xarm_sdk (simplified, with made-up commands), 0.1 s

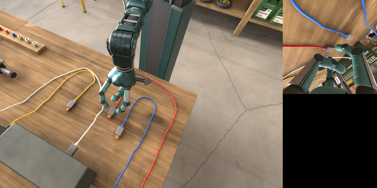R 414 187 912, 57 18 -80, 77 24 60, 40, tips 0 29 106, 24 14 152, -24 14 152. Base. Camera 582 430 1455, -43 -32 -84, -67 74 6
arm.set_servo_cartesian([413.9, 186.7, 911.6, 143.3, -0.1, 107.3])
arm.set_gripper_position(230)
arm.move_thumb(0.0, 29.4, 106.3)
arm.move_index(23.8, 13.8, 152.4)
arm.move_middle(-24.2, 14.0, 152.3)
base.move(0.0, 0.0, 0.0)

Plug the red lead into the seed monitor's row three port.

arm.set_servo_cartesian([415.3, 187.5, 892.2, 142.0, 0.1, 107.4])
arm.set_gripper_position(228)
arm.move_thumb(0.0, 29.3, 106.4)
arm.move_index(23.8, 13.6, 152.4)
arm.move_middle(-24.4, 13.4, 152.4)
base.move(0.1, 0.0, 0.0)
